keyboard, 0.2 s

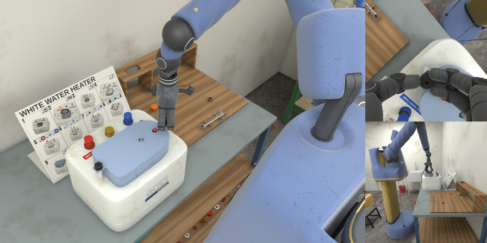R -2 851 864, 0 100 -1, 0 -1 -100, 14, tips 0 -21 158, 15 14 160, -15 17 160. Base. Camera 1113, 5 70 71, 100 -7 0

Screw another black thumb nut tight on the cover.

> e20 x14
